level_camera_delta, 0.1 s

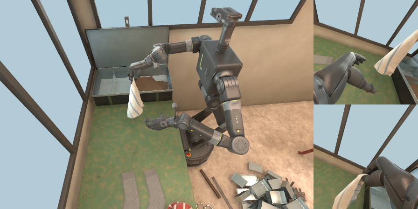R -145 687 760, -33 92 -22, -94 -34 -2, 0, tips 14 43 124, 22 51 126, 4 50 127, -13 47 122, -28 49 109. L -19 863 613, -37 57 73, 89 -1 46, 94, tips 15 8 124, 21 -101 126, 4 -101 126, -13 -102 122, -28 -100 105. Base. Camera 1933, 0 77 64, 100 0 0

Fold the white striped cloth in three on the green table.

R488511507497513494500t507536479i496476488m502485492r500501500l500500500 L496512525498484499501t500500500i500500500m500500500r500501500l500500500
